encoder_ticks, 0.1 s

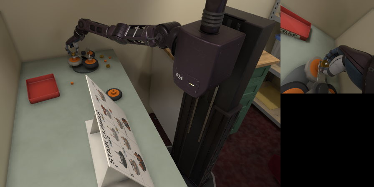R joints 5 68 42 31 59 -60 -33, 267 -757 106, 0 0 -100, 78 -63 0, 20, tips 15 23 104, 20 57 105, 5 55 104, -8 35 48, -18 34 44. Torso joints 708. Base. Camera 629 371 746, -47 -60 -65, -80 61 2
2102,2819,2522,2402,2717,1371,1667,20,15,23,104,20,57,105,5,55,104,-8,35,48,-18,34,44,708,0,0,2048

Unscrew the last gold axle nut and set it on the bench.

2004,2786,2548,2543,2617,1381,1944,26,15,20,104,20,60,105,5,59,104,-8,35,48,-18,33,43,708,0,0,2048
